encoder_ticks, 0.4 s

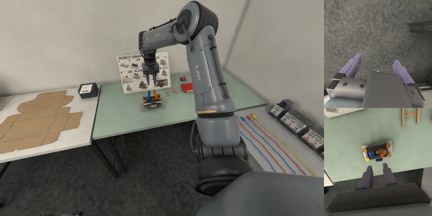R joints -14 136 -41 77 -39 56 -17, 307 -751 1017, 0 0 -100, -94 -33 0, 30. L joints 27 -12 -37 84 18 -114 22, 488 -49 775, 0 0 -100, 0 -100 0, 94. Torso joints 307. Base. Head -84 44. Camera 169 -82 1445, 8 -72 -69, -99 -10 0
1892,3599,1585,2921,1610,2682,1855,30,2361,1906,1626,2999,2253,753,2295,94,307,0,0,2048,1092,2548

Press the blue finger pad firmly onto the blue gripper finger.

done
